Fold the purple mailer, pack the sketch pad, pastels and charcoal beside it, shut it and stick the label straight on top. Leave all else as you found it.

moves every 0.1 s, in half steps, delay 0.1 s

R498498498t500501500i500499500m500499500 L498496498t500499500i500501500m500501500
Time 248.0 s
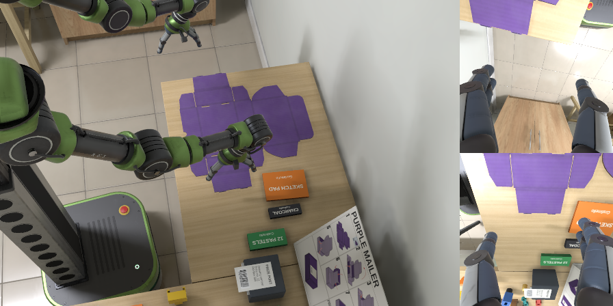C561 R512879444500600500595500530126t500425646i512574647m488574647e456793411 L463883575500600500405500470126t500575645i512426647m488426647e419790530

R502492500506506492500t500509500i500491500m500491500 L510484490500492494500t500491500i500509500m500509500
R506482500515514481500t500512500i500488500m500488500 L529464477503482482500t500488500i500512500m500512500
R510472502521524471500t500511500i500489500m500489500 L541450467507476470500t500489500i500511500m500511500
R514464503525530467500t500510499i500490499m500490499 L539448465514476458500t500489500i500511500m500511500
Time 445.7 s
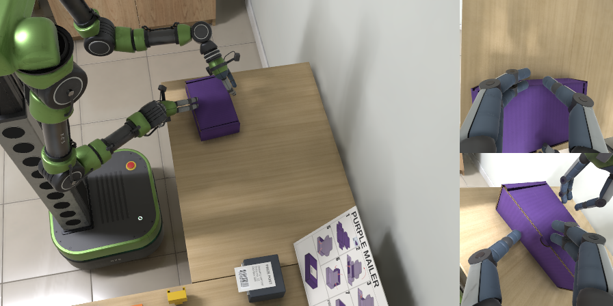C561 R473896522569546555570438464047t500466645i512533647m488529646e387843424 L512890534543589484519474405021t500519645i512482647m488479648e399843550

R488444492m500505501 L484424551m500504499
L472426563
L472446553m500502499
hold
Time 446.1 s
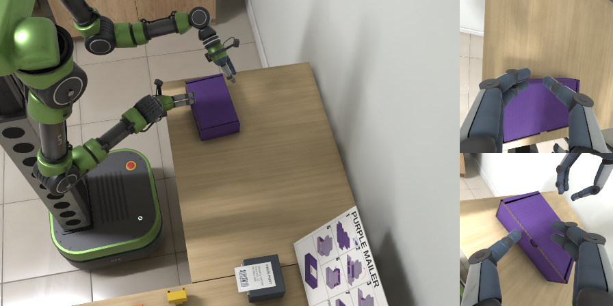C561 R471887520569546555570438464049t500466645i512533647m488532647e384842422 L511879541543589484519474405020t500519645i512482647m488481647e399843552

hold
hold
hold
R541496477494500498500t500504500i500496500m500496500
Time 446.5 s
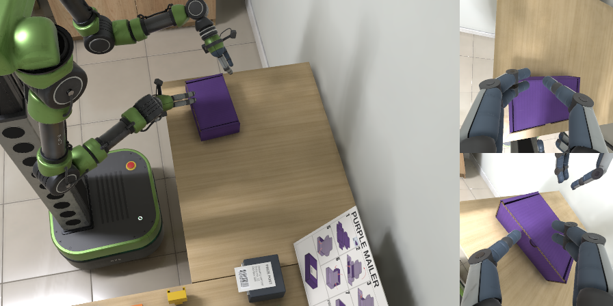C561 R471886520569546555570438464049t500466645i512533647m488533647e384842422 L509875545543589484519474405020t500519645i512482647m488482646e398843553

R586496457490502496500t500512500i500488500m500488500
R622492438486502493500t500505499i500496499m500496499
R635494431484504493500t500502500i500497500m500498500
R635494427482504493500t500501500i500499500m500499500
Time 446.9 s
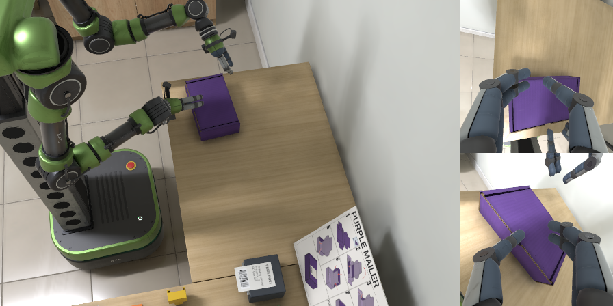C561 R479886516570547554569436465037t500473645i512527647m488527647e385843427 L508875545543589484519474405020t500519645i512482647m488482646e398843553

R633494421482504493500t500509498i500492499m500492499
R621494408482504493500t500502500i500497500m500497500 L498498500
R606492392482504491500t500502500i500498500m500498500
R585492375482504491500t500507498i500493498m500494498
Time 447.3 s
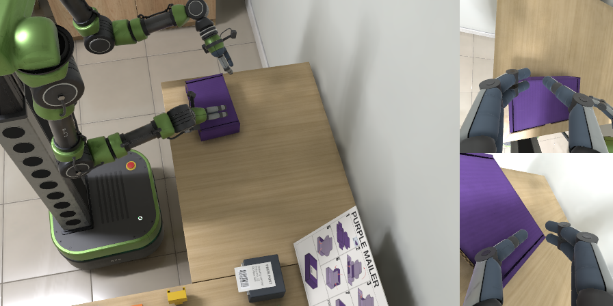C561 R503885503573549548566430471027t500478644i512522646m488522646e394845437 L509875545543589484519474405020t500519645i512482647m488482646e398843553

R563492362482504491500t500501500i500498500m500499500
R547492354482504493500t500508498i500493498m500493498
R537494349482504493500t500497502i500503501m500502501
R534494349482504493500
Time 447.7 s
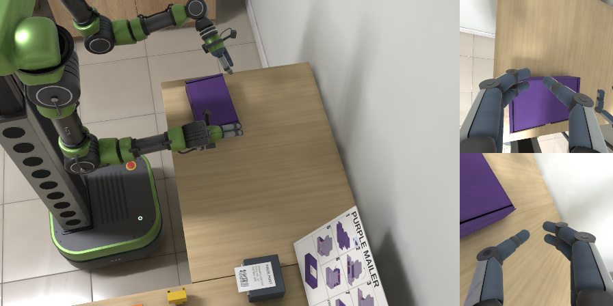C561 R516884482576550542562425477021t500481644i512518646m488519645e399846440 L509875545543589484519474405020t500519645i512482647m488482646e398843553

R530494347482504491500
R522494347484504491500
R516494344484504493500
R510492346484504493500
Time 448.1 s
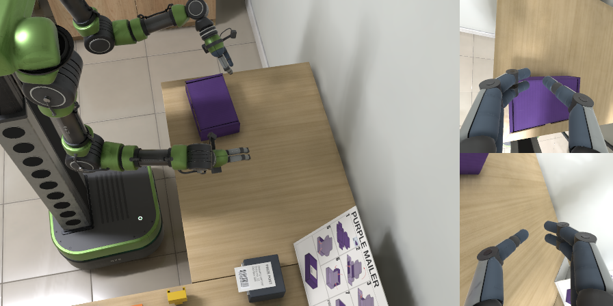C561 R521883457578550537559421483025t500478645i512521646m488521646e401846441 L509875545543589484519474405020t500519645i512482647m488482646e398843553

R506492344484504493500
R502492346484504493500
R500492344484504493500
R496492346482504493500
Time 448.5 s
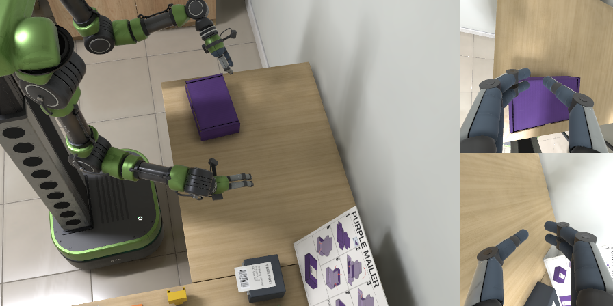C561 R522882432581550531555418489025t500478645i512521646m488521646e405846440 L509875545543589484519474405020t500519645i512482647m488482646e398843553

R488492345484504493500
R476492347484504493500
R463492349484504493500
R453492350484504493500
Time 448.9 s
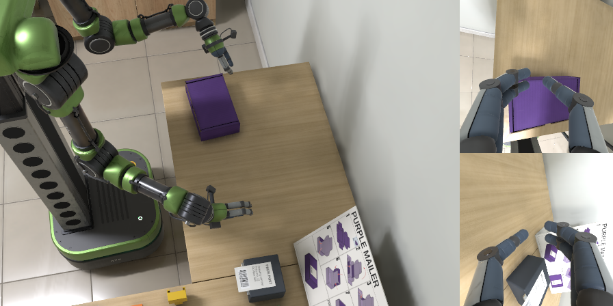C561 R521881407583549526552415495025t500478645i512521646m488521646e410845436 L509875545543589484519474405020t500519645i512482647m488482646e398843553

R447494354484502493500
R443494354484502495500
R443494356484504495500
R441492356486504495500
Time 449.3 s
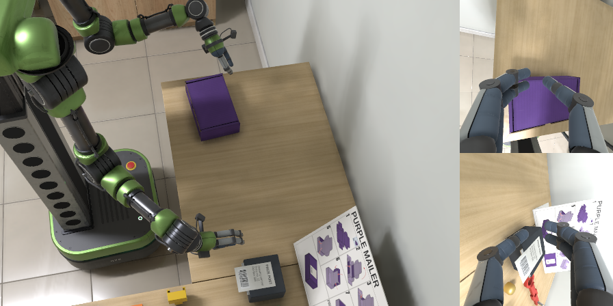C561 R514880383585548521549413502025t500478645i512521646m488521646e413845431 L509875545543589484519474405020t500519645i512482647m488482646e398843553

R445492364486504493500
R458494400
R476496445
hold
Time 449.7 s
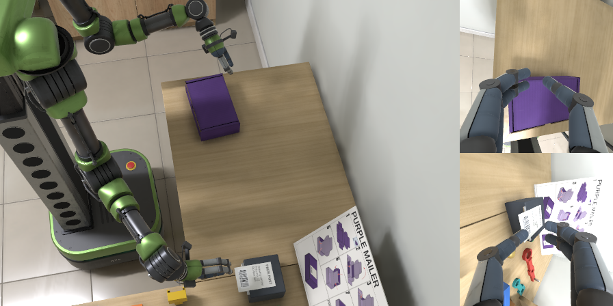C561 R505879360587547516546412507025t500478645i512521646m488521646e415843423 L509875545543589484519474405020t500519645i512482647m488482646e398843553

hold
hold
hold
hold
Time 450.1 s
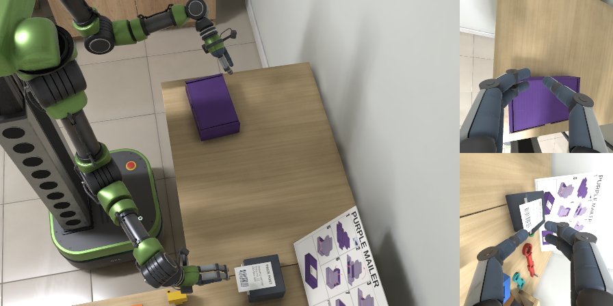C561 R504879358587547515546412508025t500478645i512521646m488521646e416843422 L509875545543589484519474405020t500519645i512482647m488482646e398843553

hold
R498496504
hold
hold
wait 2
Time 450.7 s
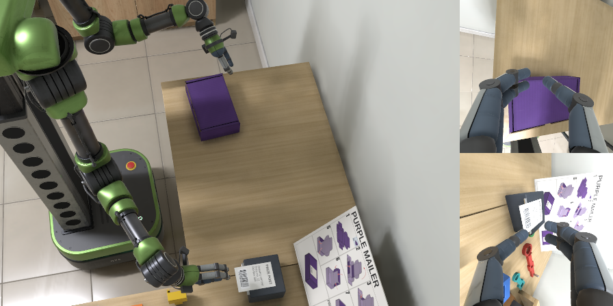C561 R504879358587547515546412508025t500478645i512521646m488521646e415843422 L509875545543589484519474405020t500519645i512482647m488482646e398843553

R512524500498500504500
R530550501498500508500
R544568502498500512500
R550570502498500512500
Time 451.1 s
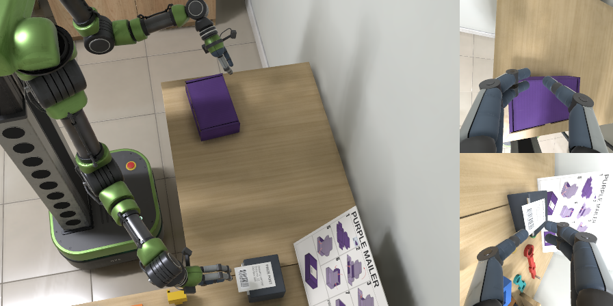C561 R507884358586549515548413509026t500478645i512521646m488521646e417843422 L509875545543589484519474405020t500519645i512482647m488482646e398843553

R550558504
R544542506
R530522507
hold
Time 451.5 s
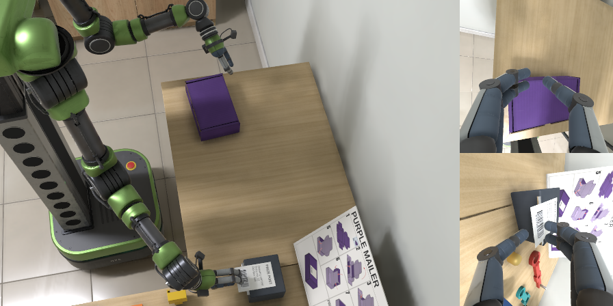C561 R515893358584553515552415509026t500478646i512521646m488521646e422841418 L509875545543589484519474405020t500519645i512482647m488482646e398843553

R504502504
hold
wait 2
Rt500505500i500496500m500496500
hold
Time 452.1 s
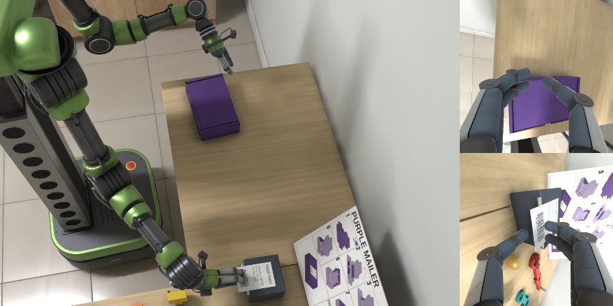C561 R517894359584553515552415509026t500478646i512521646m488521646e423841418 L509875545543589484519474405020t500519645i512482647m488482646e398843553

Rt500505500i500496500
Rt500505500i500496500m500496500
Rt500505500i500496500m500496500
Rt500505500i500496500m500496500
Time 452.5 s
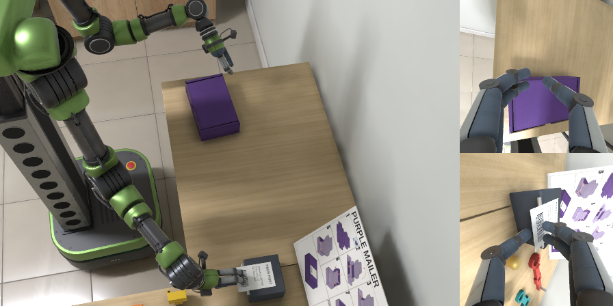C561 R517894359584553515552415509016t500484646i512517646m488517646e423841418 L509875545543589484519474405020t500519645i512482647m488482646e398843553

Rt500505500i500496500m500496500
Rt500505500i500496500m500496500
Rt500505500i500496500m500496500
Rt500505500i500495500m500496500
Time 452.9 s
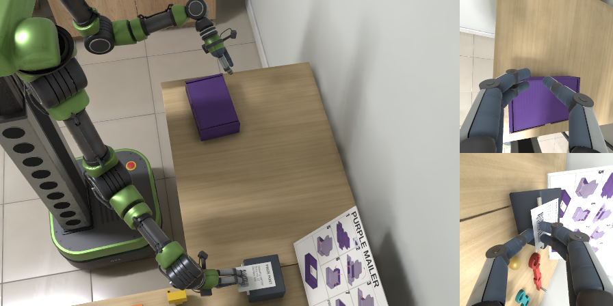C561 R517894359584553515552415509005t500490646i512512646m488512646e423841418 L509875545543589484519474405020t500519645i512482647m488482646e398843553

Ri500495500m500496500
Rt500501499i500499500m500499500
Rt500505498i500498499m500498499
Rt500508496i500495497m500496498
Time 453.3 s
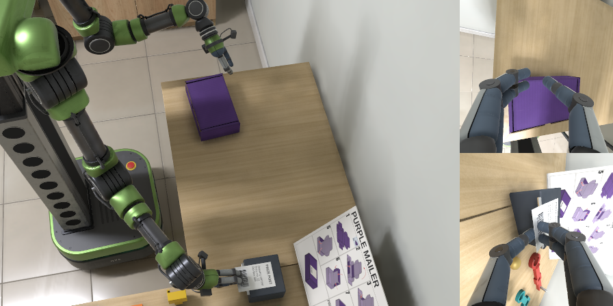C561 R517894359584553515552415509000t500492646i512510647m488510647e423841418 L509875545543589484519474405020t500519645i512482647m488482646e398843553

Rt500509496i500494497m500494498
Ri500493497m500494497
Rm500493497
hold
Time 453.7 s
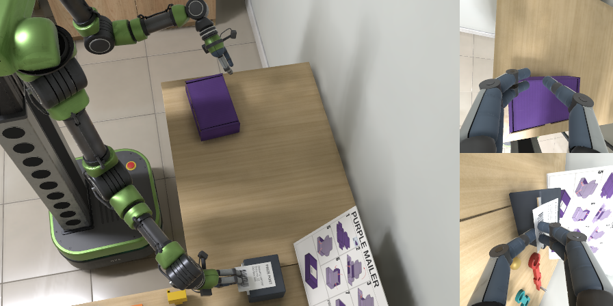C561 R517894359584553515552415509000t500494645i512510646m488510646e423841418 L509875545543589484519474405020t500519645i512482647m488482646e398843553

hold
R494488500500500496500
R490478500500500492500
R486466499502500488500
R482458497503500486500
R482448497503500482500
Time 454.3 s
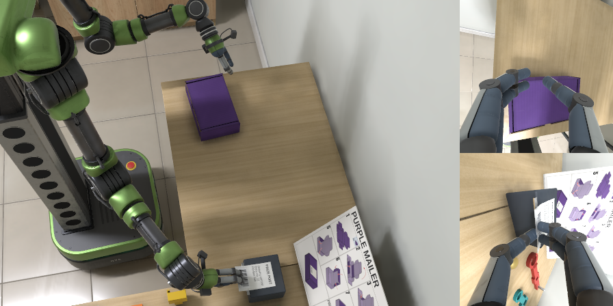C561 R516892359585550515549413509000t500496644i512509646m488509646e422841418 L509875545543589484519474405020t500519645i512482647m488482646e398843553

R486444499503500480500
R486440499505500478500
R486442499505500478500
R490456500
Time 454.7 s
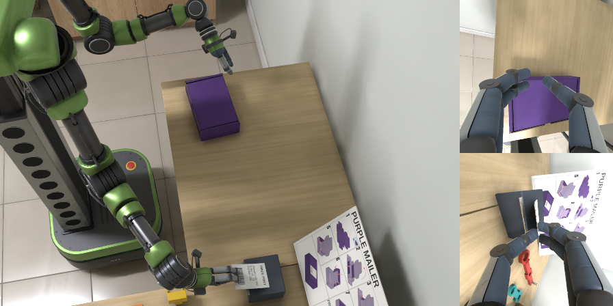C561 R514883358590541516540409507000t500496644i512509646m488509646e419842420 L509875545543589484519474405020t500519645i512482647m488482646e398843553

R492474500500500490500
hold
hold
hold
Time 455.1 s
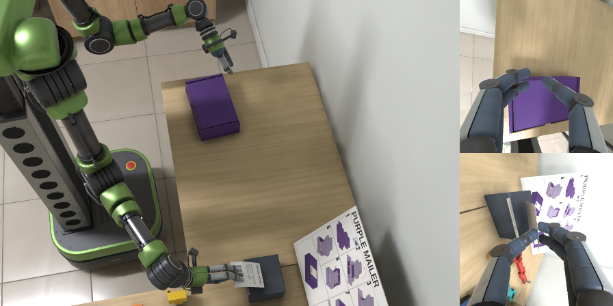C561 R513878358592535516534406506000t500496644i512509646m488509646e417843421 L509875545543589484519474405020t500519645i512482647m488482646e398843553

R524496543 L492500502486492507500
R551494584502498498500 L484500501469482517500
R574492621t500505498i500493497m500493497 L478500503455472522500
R581488633 L476500505451470526500
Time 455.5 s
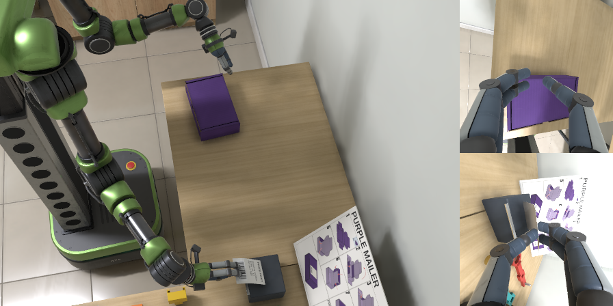C561 R516878363593534516534406506000t500496644i512509646m488509646e417843423 L508875545541589481524469408020t500519645i512482647m488482646e398843553

R581488637500498498500 L476500505449468526500
R581488637500498496500 L476500503453470524500
R577490637500496496500 L482500501465478517500
R571490639
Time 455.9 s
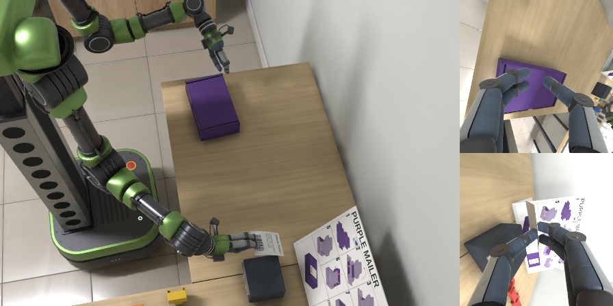C561 R528876382593534517533406506000t500496645i512509646m488509646e416844430 L505875545533587465542453422020t500519645i512482647m488482646e396843554

R561492644500496496500 L494498500
R549494650
R532494655
R522492657502496496500
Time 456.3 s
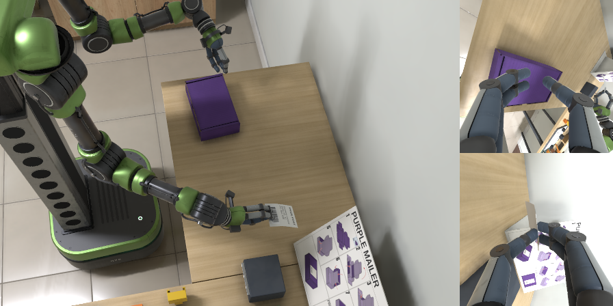C561 R541875407593532519531405507000t500496645i512509646m488509646e416845435 L503875545531585457550447431020t500519645i512482647m488482646e395844554

R512494659
R508494658
R502496658500496498500
R496496658500496496500
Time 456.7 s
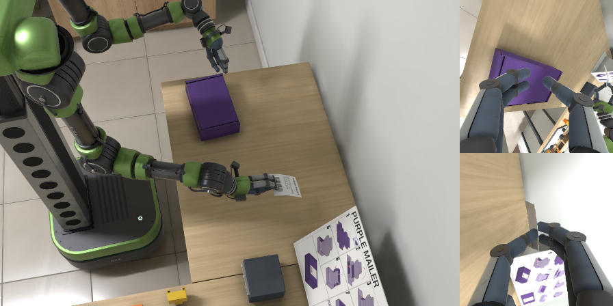C561 R544875432593531520530405506000t500496645i512509646m488509646e412845439 L503875545531585457550447431020t500519645i512482647m488482646e395844554

R482498657
R470496655502496496500
R455496650
R443498648502496496500 L498498500
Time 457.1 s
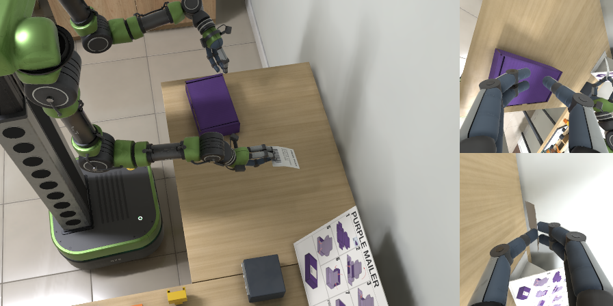C561 R543874458593529521528404507000t500496645i512509646m488509646e409846441 L503875545531585457550447431020t500519645i512482647m488482646e395844554

R435498646
R431500644500496496500
R423500637500494498500
R413502631500494498500
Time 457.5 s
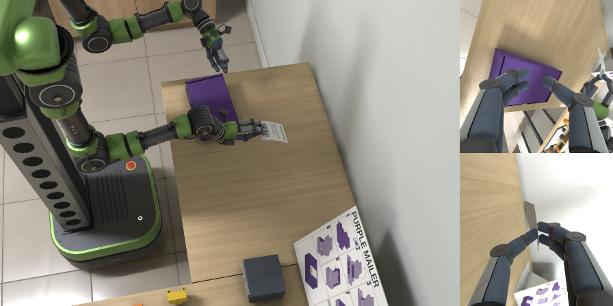C561 R533874482594528522527404507000t500496645i512509646m488509646e404846441 L503875545531585457550447431020t500519645i512482647m488482646e395844554

R399502622
R390504612502496496500
R382504604502496496500
R376506598502496496500
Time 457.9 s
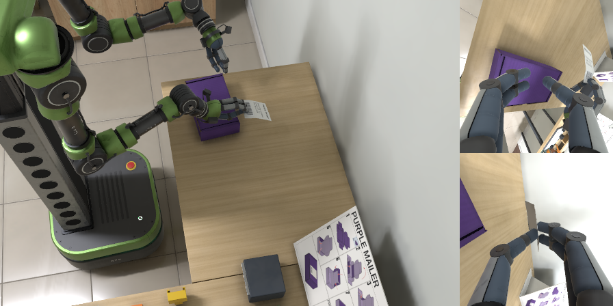C561 R519874502593527524526404507000t500496645i512509646m488509646e401846439 L503875545531585457550447431020t500519645i512482647m488482646e395844554

R372506595
R379506590502496498500
R412504565500496498500
R451502536t500504498i500493497
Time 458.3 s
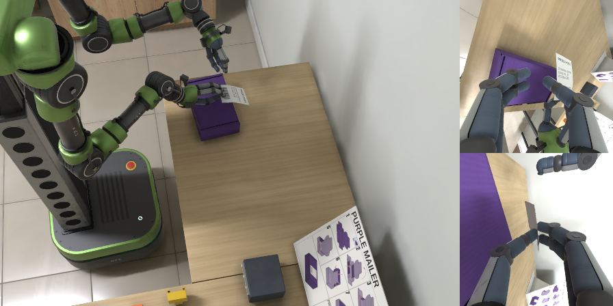C561 R499876518593525526524403507000t500496645i512509646m488509646e399846436 L503875545531585457550447431020t500519645i512482647m488482646e395844554

hold
hold
hold
R498498498
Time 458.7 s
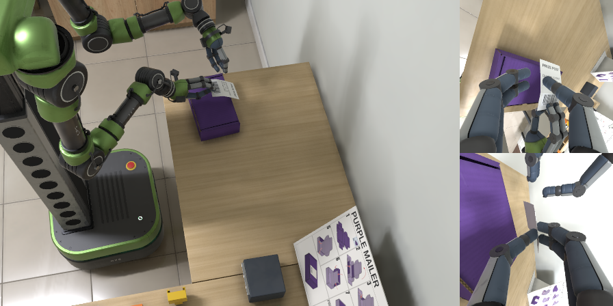C561 R493876523593524527523403507000t500495645i512508646m488509646e400846435 L503875545531585457550447431020t500519645i512482647m488482646e395844554

R490504496500500502500 L498502496
R478514491500500504500 L498506492
R468526487500500508500 L498512488
R464532487498500512500 L499514486500498500500
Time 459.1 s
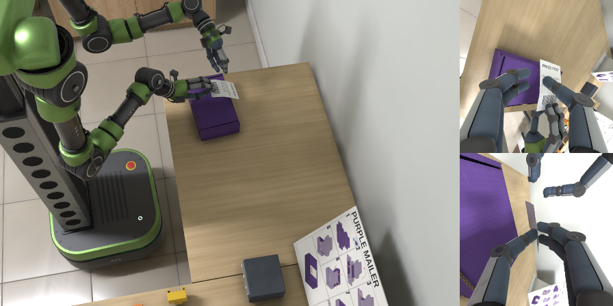C561 R492877522593525527524403507000t500495645i512508646m488509646e399845435 L503876545531585457550447431020t500519645i512482647m488482646e395844554

R466534487497500516500 L497516484
R470536489495500518500 L497516484
R474536491495500520500 L497516486
R478536493493500520500 L499516486
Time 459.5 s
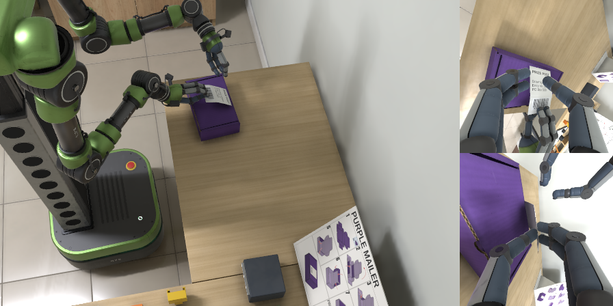C561 R486883520591532526531405509000t500495645i512508646m488509646e398845432 L503878542532585457550447432020t500519645i512482647m488482646e394844553

R482534495493500520500 L499516486
R486532495495500520500 L499516484
R490524496495500516500 L499520470
R494516498 L500526444
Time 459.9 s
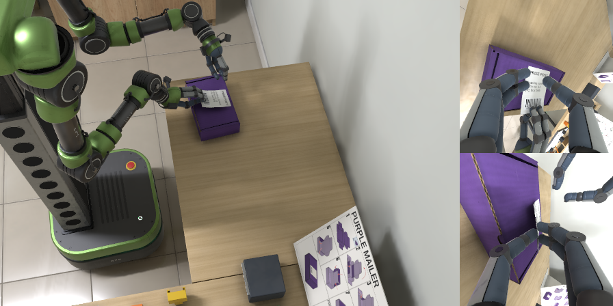C561 R484888520587542525540409511000t500495645i512508646m488509646e399845433 L503881541532585457550447432020t500519645i512482647m488482646e393844553

R496506498 L501532424
L501536412
L499538426
L498536450
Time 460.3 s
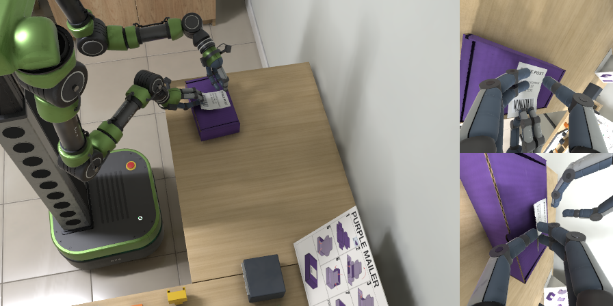C561 R483891519585547525545412513000t500495645i512508646m488509646e399845434 L503885532531585457550447432020t500519645i512482647m488482646e392844551

L497536474
L496536488
L496530494
hold
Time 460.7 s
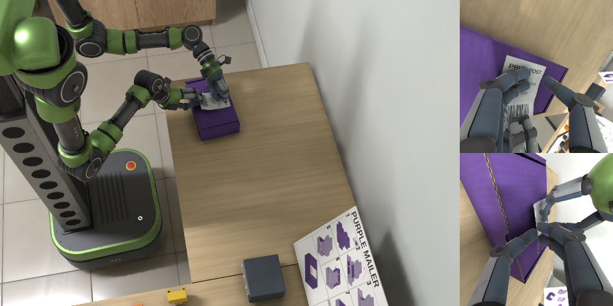C561 R483891519585547525545412513000t500495645i512508646m488509646e399845434 L503891524532585457550447432018t500519645i512483646m488484645e391844550

L496518496i500496501m500495502
Li500494502m500493503
R498498500 Li500492503m500491504
Li500491504m500490504
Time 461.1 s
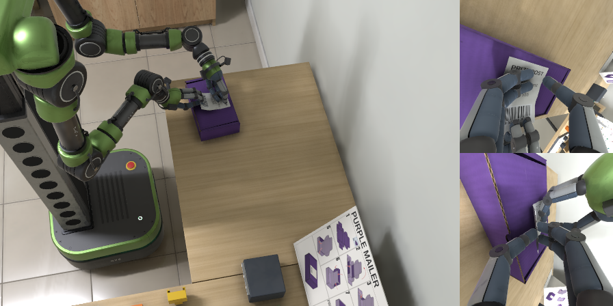C561 R483891519585547525545412513000t500495645i512508646m488508646e399845434 L503893524532585458550447432014t500519645i512487644m488488644e391844550

Rt500504499i500495498m500495498 Li500490504m500489505
R500496500t500501499i500498499m500498499 Li500489505m500488505
R502492500t500499500i500501500m500501500 Li500488505m500487505
R502490500t500498500i500503500m500503500 Li500487505m500486505
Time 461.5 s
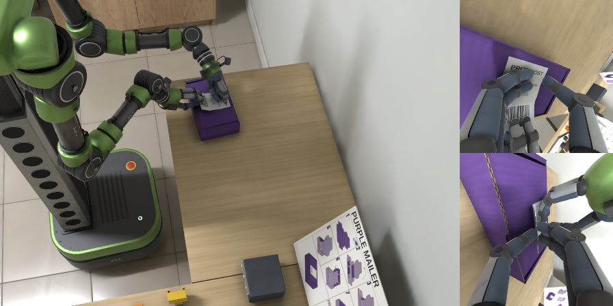C561 R483891519585547525545412513000t500494645i512508646m488508646e399845434 L503892524532585458550447432015t500519645i512487645m488487645e392844550

R502490500t500497499i500504500m500504500 Li500486504m500486504
R502492500t500497499i500505500m500505500 Li500486504m500485504
Rt500491499i500507500m500507500 Li500485504m500484504
Rt500490500i500505501m500505501 L496518498i500484504
